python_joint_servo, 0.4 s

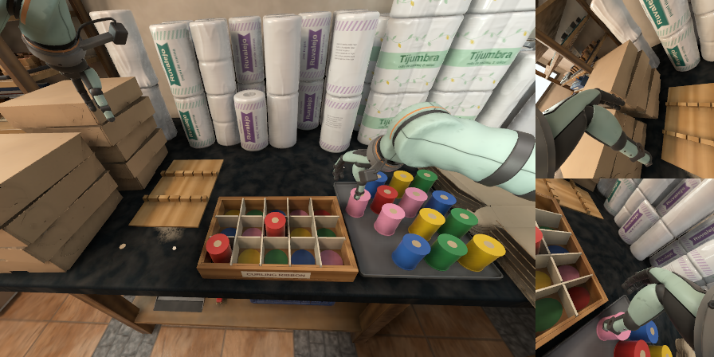R joints 94 54 -64 102 94 -78 62, 572 -59 120, 0 1 -100, 84 54 0, 59, tips 13 4 105, 18 75 105, 3 75 105. L joints 151 93 -118 96 -140 121 -141, 503 453 303, 0 0 -100, -50 -87 0, 81, tips 12 10 103, 18 -89 104, 3 -90 105. Torso joints 175. Base. Head 14 29. Camera 195 23 449, 73 21 -65, 24 -97 -5
right.servo_j([1.634, 0.941, -1.124, 1.779, 1.633, -1.358, 1.075])
right.gripper.move(0.059)
right.move_thumb(0.013, 0.004, 0.105)
right.move_index(0.018, 0.075, 0.105)
right.move_middle(0.003, 0.075, 0.105)
left.servo_j([2.638, 1.626, -2.055, 1.674, -2.437, 2.115, -2.456])
left.gripper.move(0.081)
left.move_thumb(0.012, 0.010, 0.103)
left.move_index(0.018, -0.089, 0.104)
left.move_middle(0.003, -0.090, 0.105)
torso.move(0.175)
base.move(0.000, 0.000, 0.000)
head.move(0.246, 0.502)

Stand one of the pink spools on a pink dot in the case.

right.servo_j([1.579, 0.981, -1.131, 1.720, 1.578, -1.327, 1.065])
right.move_thumb(0.013, 0.003, 0.105)
left.move_thumb(0.012, 0.010, 0.104)
left.move_index(0.018, -0.089, 0.105)
